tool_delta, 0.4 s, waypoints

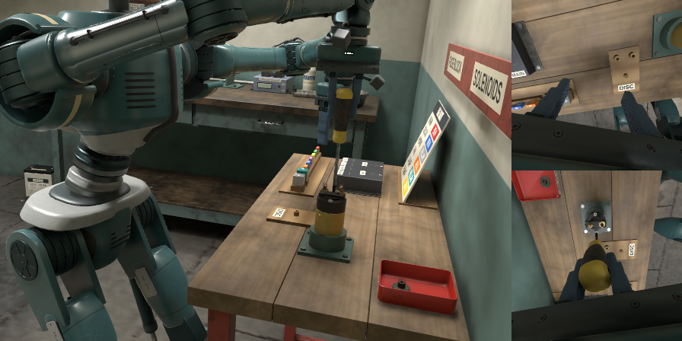R 171 157 910, 1 100 0, -99 1 12, 29. L 189 245 1086, -1 100 1, -63 0 -78, 74. Base. Camera 428, 2 30 96, 100 -6 0

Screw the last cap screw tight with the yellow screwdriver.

R501498502500500601471 L500500500
